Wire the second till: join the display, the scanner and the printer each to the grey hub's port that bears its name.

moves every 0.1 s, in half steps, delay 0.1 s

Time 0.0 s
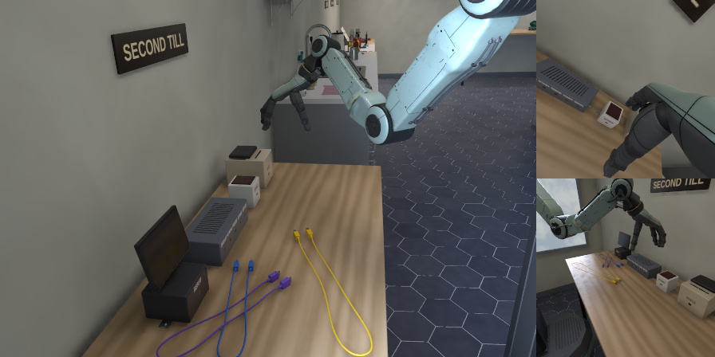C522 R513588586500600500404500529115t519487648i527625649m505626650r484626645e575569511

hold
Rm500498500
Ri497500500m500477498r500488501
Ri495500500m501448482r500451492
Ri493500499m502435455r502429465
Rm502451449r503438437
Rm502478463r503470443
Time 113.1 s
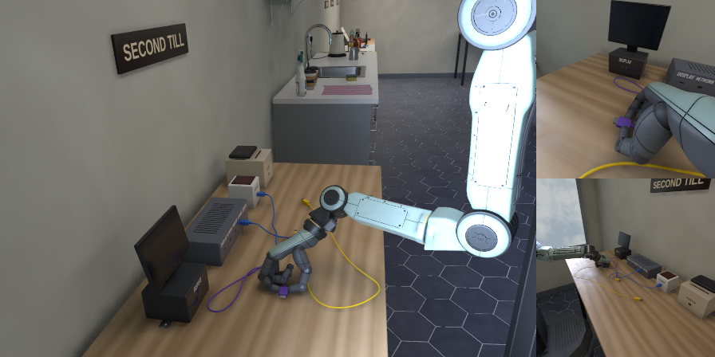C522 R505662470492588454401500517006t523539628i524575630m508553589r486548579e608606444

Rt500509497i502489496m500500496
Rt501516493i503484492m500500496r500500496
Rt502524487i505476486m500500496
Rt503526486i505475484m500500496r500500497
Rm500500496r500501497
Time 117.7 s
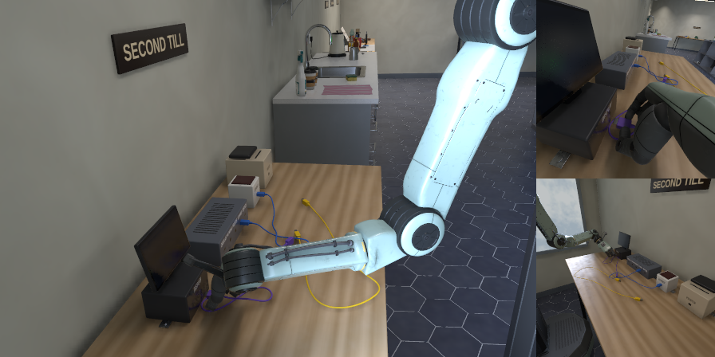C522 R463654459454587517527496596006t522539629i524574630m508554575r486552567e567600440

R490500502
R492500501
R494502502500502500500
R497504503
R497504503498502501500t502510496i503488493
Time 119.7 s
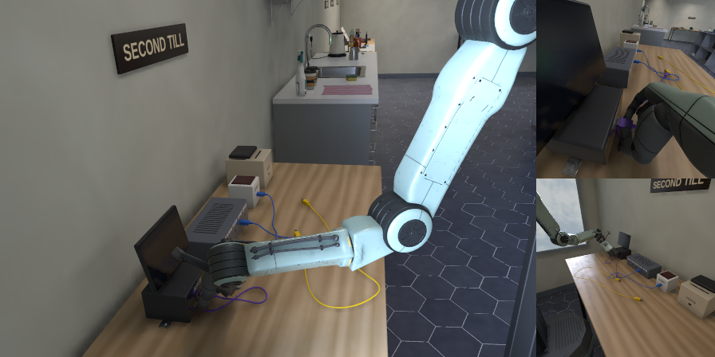C522 R459654460455588515534502594006t519540628i525574631m508554575r486552567e561598440

R487498499
R486498502497502499500
R486498502496502500500
hold
R485500500
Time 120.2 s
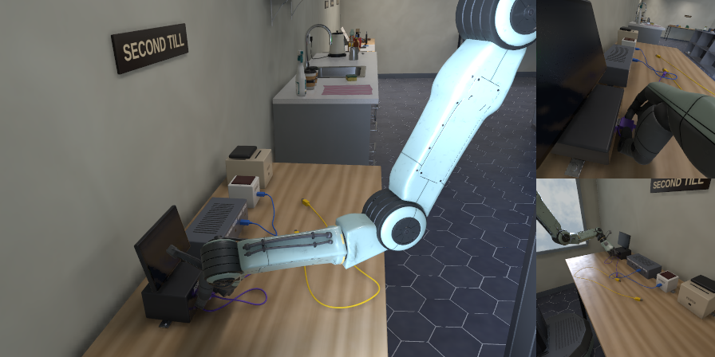C522 R459654460456589514537504593006t519540628i524574630m508554575r486552567e559597440

hold
hold
R483498501500498500500t508526487
R481498502501498497500
R479498502t507527484i506475484
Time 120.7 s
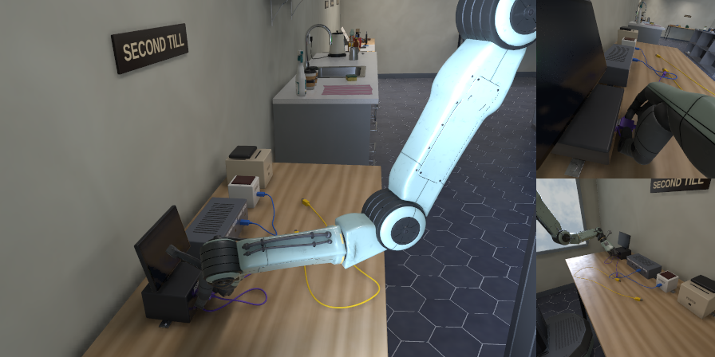C522 R458654460457589515537503593006t520539629i524574630m508554575r486552567e558596439

R483498501500498496500
R481498502
R481498502
R485498500500500500500
hold
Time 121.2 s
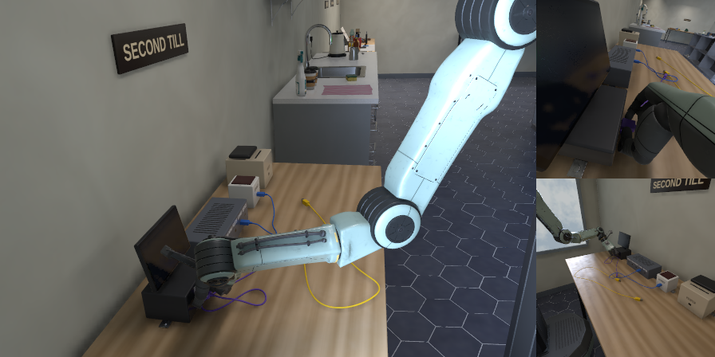C522 R457654460459590515537501593006t519540628i524574631m508554575r486552567e556595439

hold
R491500500
R495500498
R497502499
R500502500t505520489i504480489
R502502499t502507497i502493497
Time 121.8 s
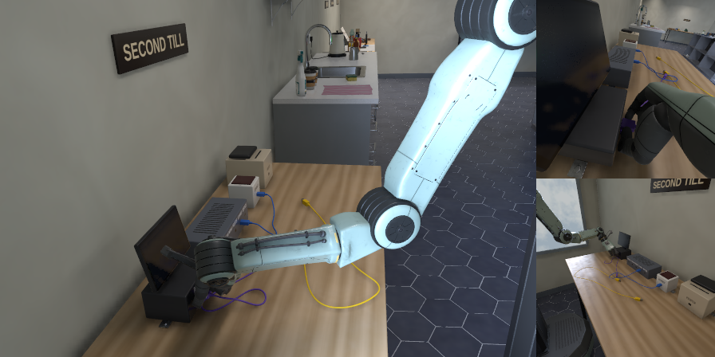C522 R457654460459590515536501593006t519540628i524574631m508554575r486552567e557596439

Rt499500500i499500500
Rt499499500i499501500
Rt500498500i499501500
R500502500i500501500
Rt500497500i499503500
Rt500496500i499504499
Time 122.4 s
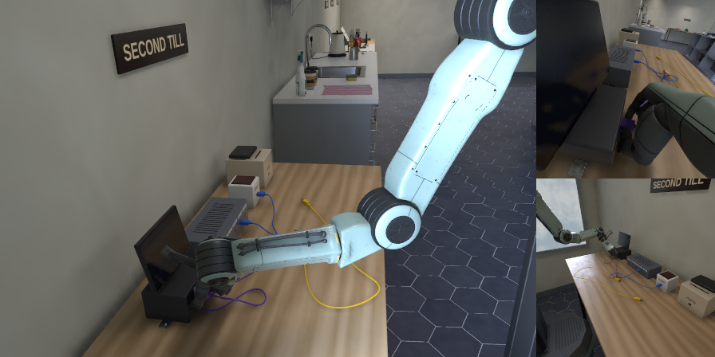C522 R457654460459590515536501593009t519537628i524577631m508554575r486552567e557596439

hold
Rt501498500i500501500m500499506r500498505
R500496500t502500500m500497509r500499506
R504478498t503500500i500499500m500499510r500499506
R510460498i500499500m500500507r500499506
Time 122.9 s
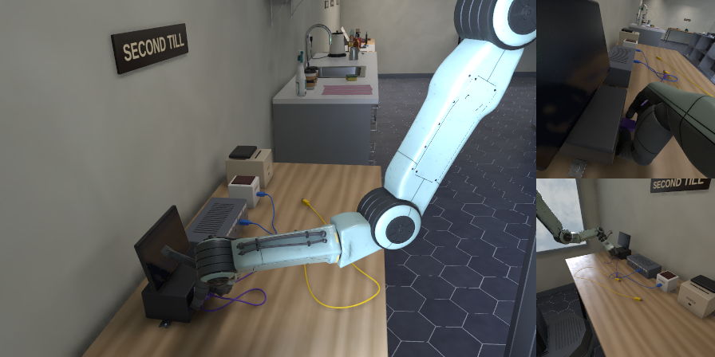C522 R457652460459590515536501593012t520534628i523579631m508552584r486551573e557596439

R529454496500498500500m500500505r500499505
R548458501500494500500m500500504r500498506
R559478526500482500500
R561496556497470499500i500499500r500499502
R561504576497460499500t500501500i500498499
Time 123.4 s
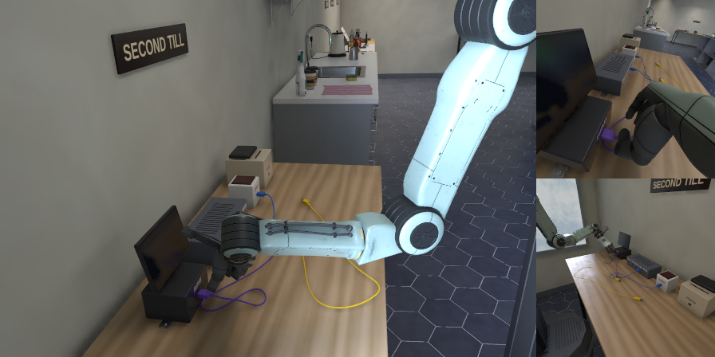C522 R470644465458590508523502597012t522534628i523579631m508552589r486548580e575603444

R558506584498456501500t501500500i500499500
R555506581498458501500t500501500i500499500
R549504572499462503500t500499500
R545504568499464503500t500501500i500499500
R540502563498466501500
